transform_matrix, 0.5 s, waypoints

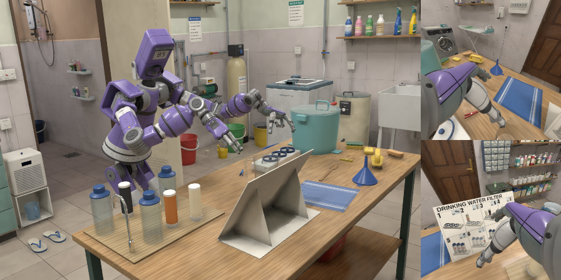R 654 -261 289, 46 35 -82, 60 -80 0, 96, tips 15 -12 123, 23 106 124, 6 106 125, -10 40 66. L 730 136 253, 36 -44 -82, -77 -64 0, 96, tips 15 12 123, 23 -106 124, 6 -106 125, -10 -40 67. Base. Camera 1231 -1601 742, -44 85 -28, 90 44 -5
right matrix: 0.653 0.603 0.458 0.654 0.494 -0.798 0.346 -0.261 0.574 0.000 -0.819 0.289; gripper: 0.096; thumb: 0.015 -0.012 0.123; index: 0.023 0.106 0.124; middle: 0.006 0.106 0.125; ring: -0.010 0.040 0.066
left matrix: 0.523 -0.771 0.363 0.730 -0.631 -0.636 -0.444 0.136 0.574 0.004 -0.819 0.253; gripper: 0.096; thumb: 0.015 0.012 0.123; index: 0.023 -0.106 0.124; middle: 0.006 -0.106 0.125; ring: -0.010 -0.040 0.067
base: 0.000 0.000 0.000

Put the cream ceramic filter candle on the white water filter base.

right matrix: 0.653 0.603 0.458 0.654 0.494 -0.798 0.346 -0.262 0.574 0.000 -0.819 0.290; middle: 0.005 0.106 0.125; ring: -0.010 0.039 0.067
left matrix: 0.522 -0.772 0.363 0.729 -0.631 -0.636 -0.445 0.135 0.574 0.003 -0.819 0.253; middle: 0.005 -0.106 0.125
base: -0.016 0.007 -0.150
